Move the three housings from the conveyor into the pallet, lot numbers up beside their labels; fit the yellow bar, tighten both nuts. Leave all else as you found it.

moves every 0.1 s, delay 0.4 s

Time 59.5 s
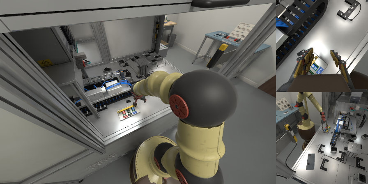C549 R511669374507591540596505474075e534535273

R535497511500479491500
R539498512500477489500
R543498513500475486500e507499517
R549498515499472482500e509501519
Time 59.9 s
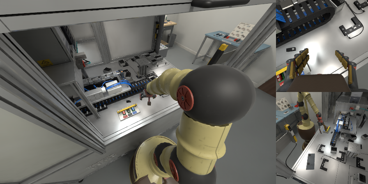C549 R526668379501590544600495507100e536532276

R553499517498470480500e510504521
R554501517497470479500e512506522
R554501517496469479500e513506524
R554501516494469479500e514507526
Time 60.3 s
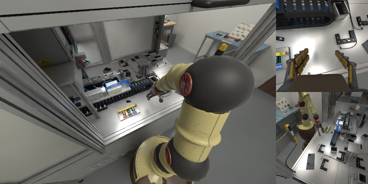C549 R545669386502590543585476547100e539532282

R555502516492469479500e515509527
R554502516491469479500e516510528
R554503516490470479500e516511528
R554503516489470478500e517512530
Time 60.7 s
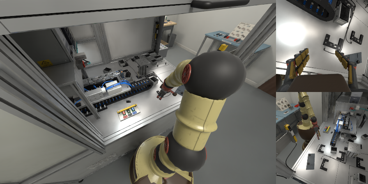C549 R568670393509591540545461580100e545535291

R553503516488470478500
R553503517487470478500
R551507517487472480500
R546513518490477483500
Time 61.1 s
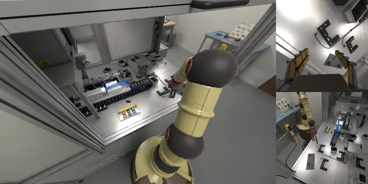C549 R588671399518592533499466594100e552539303

R538516515493485487500
R525517511497492493500
R514512508
R507507504500500498500
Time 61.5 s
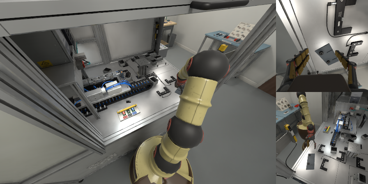C549 R613676408533591527449494586100e560546314

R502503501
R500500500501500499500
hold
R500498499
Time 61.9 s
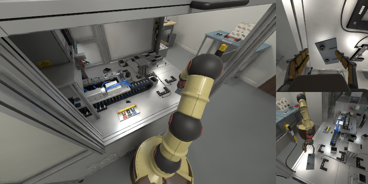C549 R621683411536590526443500582100e564552320

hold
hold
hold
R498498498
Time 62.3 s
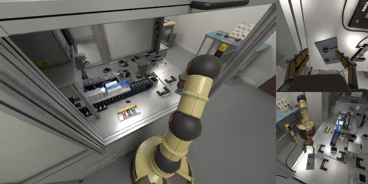C549 R621683412537589526443500582100e564552321

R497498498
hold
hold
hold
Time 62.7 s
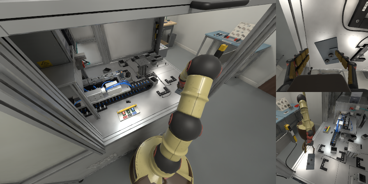C549 R621684412537589526443500582100e564552321

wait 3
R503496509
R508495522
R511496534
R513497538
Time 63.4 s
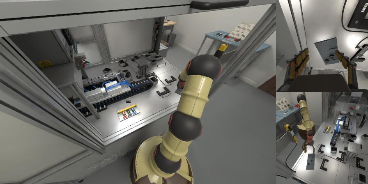C549 R620684412537589526443500582100e564552321

R511497532
R507497523
R504497513
R502498507
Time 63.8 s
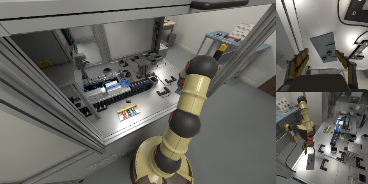C549 R624683423537589526443500582100e567558329

hold
hold
hold
hold
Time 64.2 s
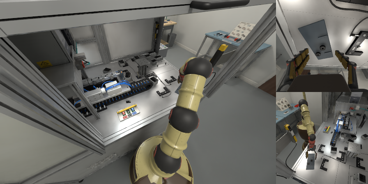C549 R627683432537589526443500582100e568562333

hold
hold
hold
R501500500500500500460
R502501500500500500460
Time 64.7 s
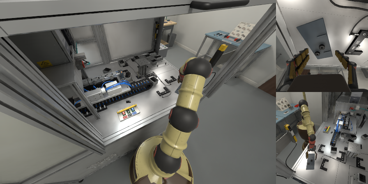C549 R627683433537589526443500582100e568563333

R502502500500500500460
R502502501
R502502501500500500460
R502502501500500500460
R502502500500500500460
R502504500500500500462
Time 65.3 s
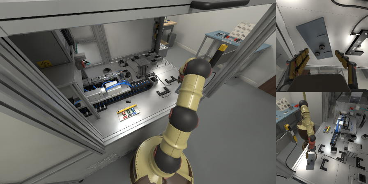C549 R628684433537589526442500582092e569564334

R502505499
R501507499
R500506499
R499505499
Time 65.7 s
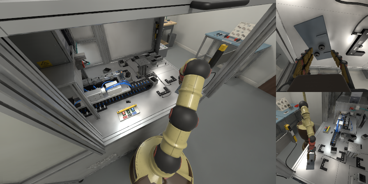C549 R629686434537589526442500582062e570566335

hold
hold
hold
R500498498500500499463
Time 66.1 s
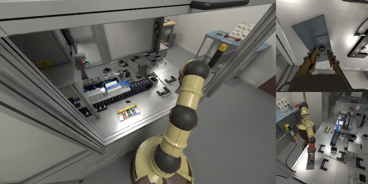C549 R630690434537589526443500582037e570568337

hold
hold
hold
hold
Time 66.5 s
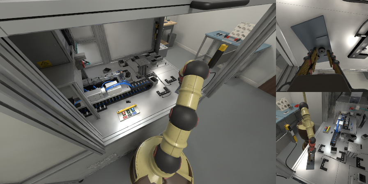C549 R630690434537589526442500582037e570568337

hold
hold
hold
hold
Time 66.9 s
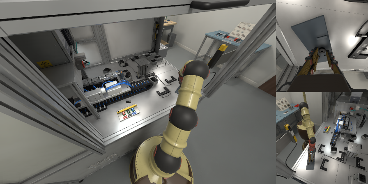C549 R630690434537589526442501582027e570568337

hold
R498487498
R496475497
R486465490501499501500
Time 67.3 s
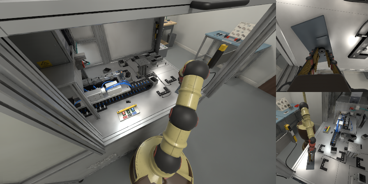C549 R630690434537589526442501582027e570568337

R475464482
R465467478501497502500
R458475476502494503500
R454485476503491504500
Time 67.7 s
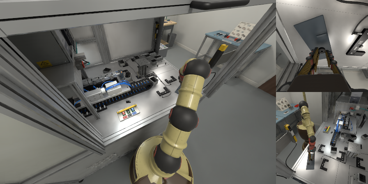C549 R627682432537589526442500581027e567562332

R451491476503490506500
R449495476503490506500
R449495476503490505500
R449495476502489505500
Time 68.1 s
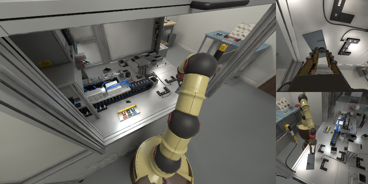C549 R611671424532589533436495576027e559549320

R449495475502489505500
R449495475502490504500
R449496475502490504500
R449496475501490503500
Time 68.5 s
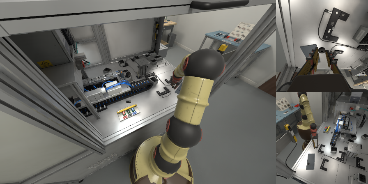C549 R587669413519589542424486564027e552541308

R449497476500490502500
R449497476500490501500
R449498475499490500500
R450499475499491499500
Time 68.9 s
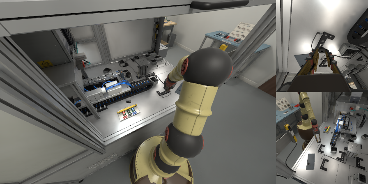C549 R568668404511588546418482554027e545536296

R450499475499491499500
R449499475499491498500
R449500475499492497500
R449501475498492496500
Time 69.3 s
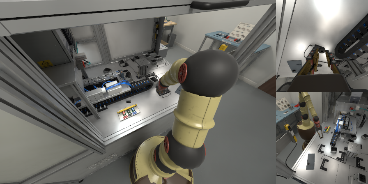C549 R547667394505588547411483542027e539533287

R449501476498492496500
R450501476498492495500
R451503476498492495500
R453505477499492495500
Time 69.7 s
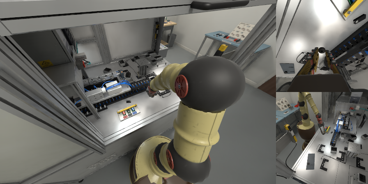C549 R525667384505589546406489532027e535533278

R458509479499493496500
R469513484499496498500
R481514490
R491511495
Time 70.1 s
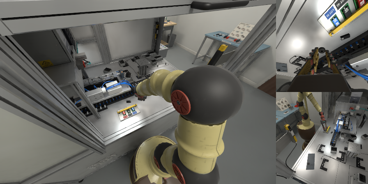C549 R504668374508589545402498521027e531534274

R496506497
R499502498
hold
hold
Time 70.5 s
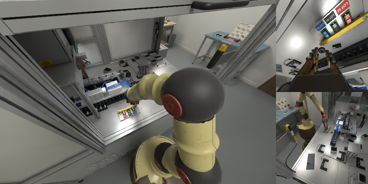C549 R495674369508589545402500518027e528537277

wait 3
R503499500
hold
hold
R501498500
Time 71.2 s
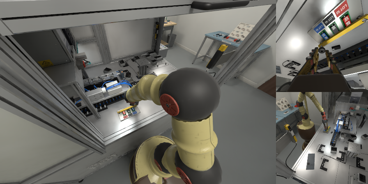C549 R494675369508589545402500518027e527537278

hold
hold
hold
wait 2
R502500501
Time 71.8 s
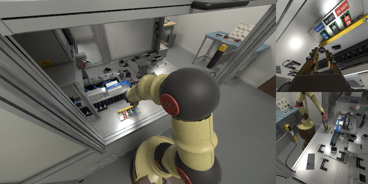C549 R494675369508589545402500518027e527537278

R503501502
R503502502
R502502502
R502501501
R501501500
R501501499
R501502499
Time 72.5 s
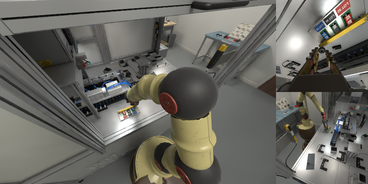C549 R495676370508589545402500518027e527537279

R501502499
R502502499
hold
hold
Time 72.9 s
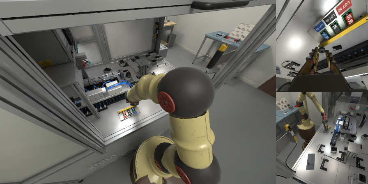C549 R495678370508589545402500518027e526538280

hold
R501500500
R501502500500500500510
hold
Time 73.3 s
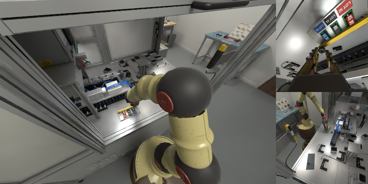C549 R495679370508589545402500518027e526538280

hold
hold
hold
hold
R501499499499499500500
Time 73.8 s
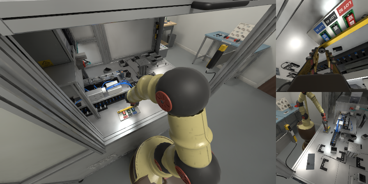C549 R495680370508589544402500518027e526539281

R502499499493496500500
R502500500488493501500
R502501501485491502500
R502501501484490502500
